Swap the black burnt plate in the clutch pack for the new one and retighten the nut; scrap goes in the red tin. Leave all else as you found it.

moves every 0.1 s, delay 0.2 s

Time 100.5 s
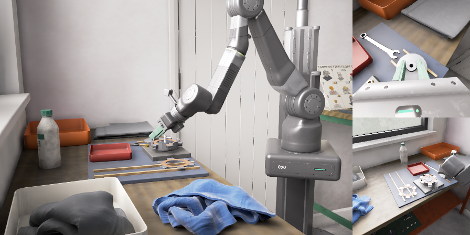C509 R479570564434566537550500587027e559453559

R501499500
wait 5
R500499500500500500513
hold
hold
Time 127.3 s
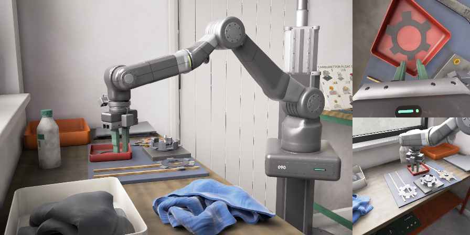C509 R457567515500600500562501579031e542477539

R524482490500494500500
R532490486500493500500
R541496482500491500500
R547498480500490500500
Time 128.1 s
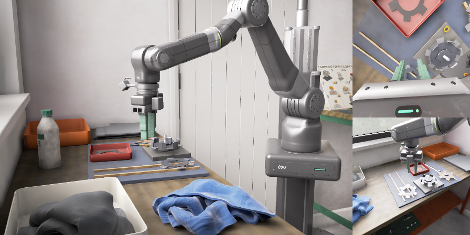C509 R484557503499600500542500591031e563458537

R546500480500491500500
R540502482500492500500
R531509486500493500500
R523516491500494500500
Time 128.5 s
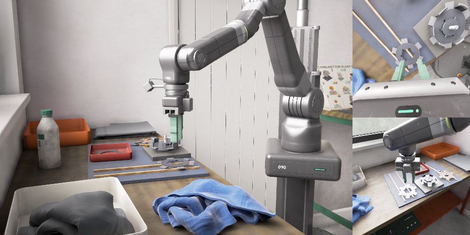C509 R504557494500600500528500596031e575452535

R514519495500496499500
R507517498
R503511500
hold
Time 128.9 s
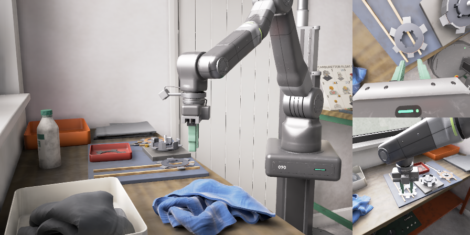C509 R513564490500600500521500598031e576453532

hold
hold
R500504500
R500509500
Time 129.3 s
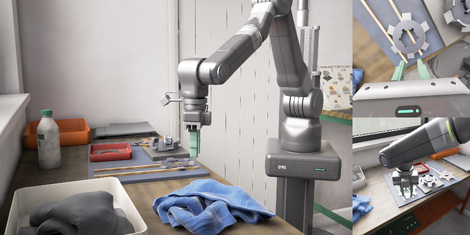C509 R513566490500600500521500598031e576453532

R501512500
R502513501
R501510501
R501506501
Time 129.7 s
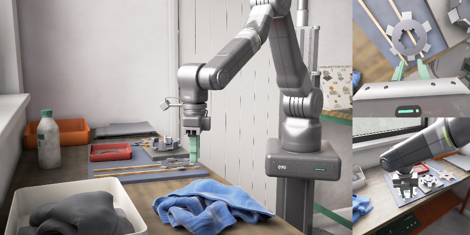C509 R513572490500600500521500598031e574456530

R501502500499499501500
hold
R501499501500500500500
R501499501500500500470
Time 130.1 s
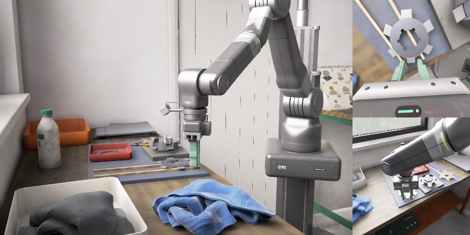C509 R513573490500600500520501598031e573456530

R501499500500500500500
hold
hold
hold
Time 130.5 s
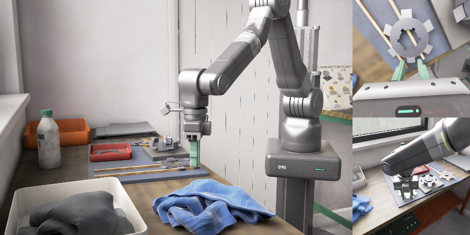C509 R513573490500600500520500598019e573456530

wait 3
R501495501
R501490501
R500484501
R500479500
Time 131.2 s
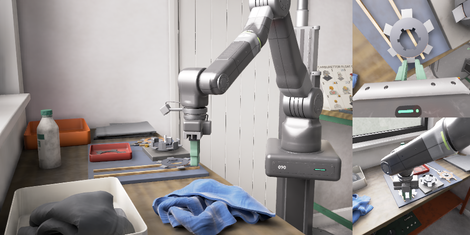C509 R513572490500600500520500598019e574455530

R501476501
R501476501
R500478503
R500482505
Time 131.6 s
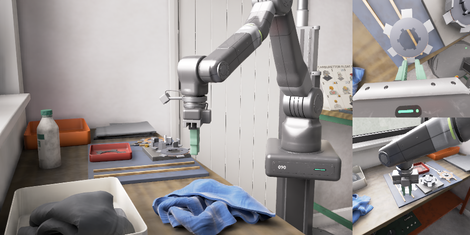C509 R513562490500600500520500598019e577452534

R499486509
R498490512
R497494516
R497497520
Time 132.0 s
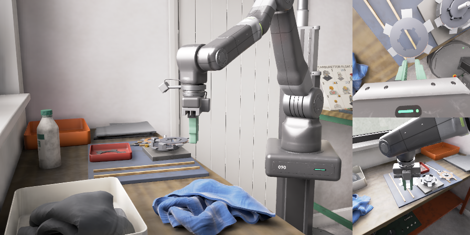C509 R512557494500600500520500598019e579450537

R496498526
R494499531
R493499534
R493498534
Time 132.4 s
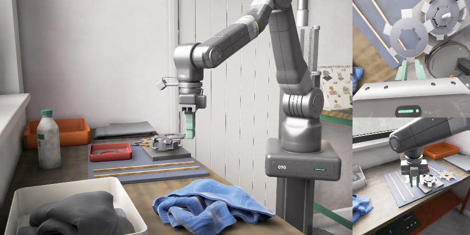C509 R510556504500600500520500598019e578448542

R494498531
R495500527
R496502522
R497503517
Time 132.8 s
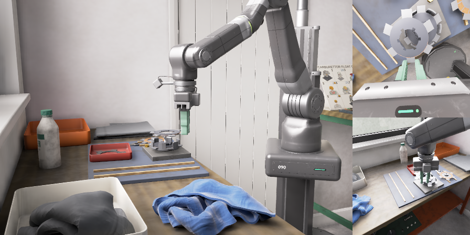C509 R506556517500600500520500598019e577446548

R498507512
R499510509
R500511505
R500508502
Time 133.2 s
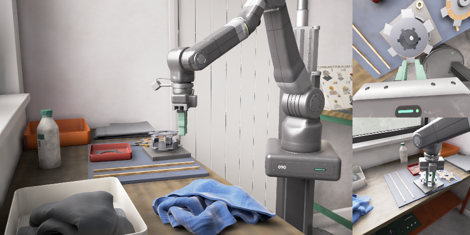C509 R505559523500600500520500598019e575446550

R501505501
R501501501
hold
hold
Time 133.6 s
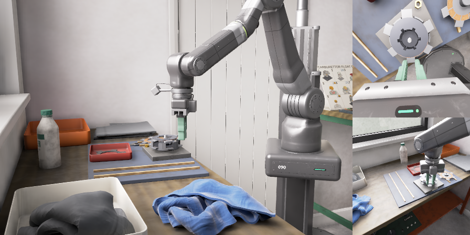C509 R505562524500600500520500598019e574447549

hold
R501501501500499501500
R501503501
R501504501500499500500
R501504501
R501504500
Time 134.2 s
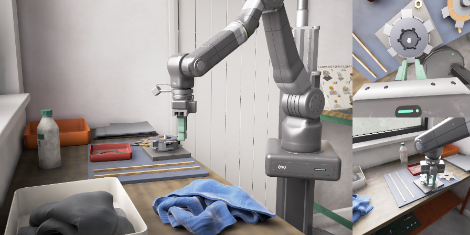C509 R505563524500600500519500598019e574447549

R501503500
R501503500
R501503501
R501504501
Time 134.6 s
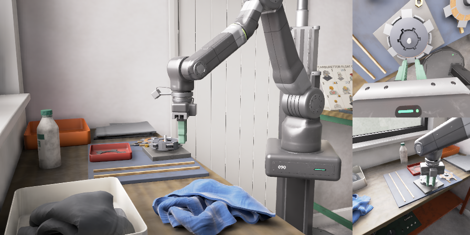C509 R505565524500600500519500598019e573448548

R501503500
hold
R501500500
hold
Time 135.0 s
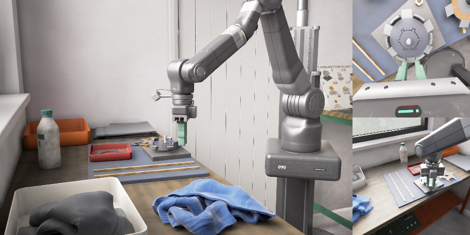C509 R505567524500600500519500598019e572449548

hold
hold
R501499501500500500510
hold
hold
R501499500
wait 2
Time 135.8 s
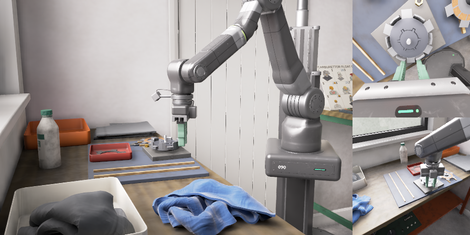C509 R505567524500600500519500598029e572449548

R501498500
R501494501
R500488502
R499482506500501500500
R498479510
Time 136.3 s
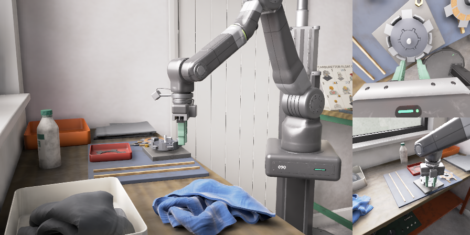C509 R505565524500600500519500598029e573448549

R496483516500502500500
R494488521500502500500
R492493528500502500500
R491497535500503500500
